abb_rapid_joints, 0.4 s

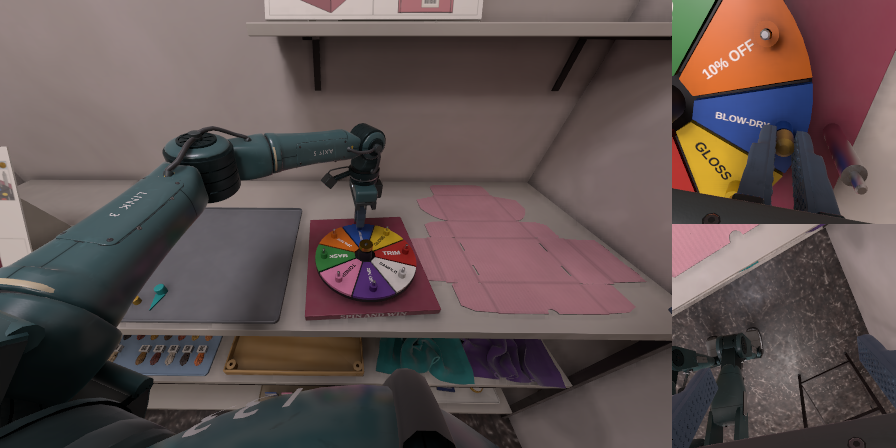R joints -6 108 18 114 -69 93 -152, 352 -398 1052, 0 0 -100, 0 -100 0, 110. L joints 93 15 -97 62 -85 86 -23, 575 89 924, 0 0 -100, 94 35 0, 14. Torso joints 362. Base. Head 16 40. Camera 111 23 1300, 74 21 -64, 27 -96 0
T_ROB_R: MoveAbsJ [-5.7,108.3,17.6,113.6,-68.7,92.8,-152.1], vmax, fine, tool0;
T_ROB_R: g_MoveTo 110.0;
T_ROB_L: MoveAbsJ [93.0,15.2,-96.7,62.0,-84.9,86.1,-23.1], vmax, fine, tool0;
T_ROB_L: g_MoveTo 13.9;
Set_torso [362.3];
Set_base [0.0,0.0,0.0];
Set_head [15.8,40.0];

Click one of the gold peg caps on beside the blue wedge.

T_ROB_R: MoveAbsJ [-6.4,108.8,17.8,113.3,-68.5,92.4,-152.2], vmax, fine, tool0;
T_ROB_L: MoveAbsJ [91.7,15.0,-97.2,61.3,-85.4,85.0,-23.5], vmax, fine, tool0;
T_ROB_L: g_MoveTo 0.0;
Set_base [-0.1,0.1,0.0];
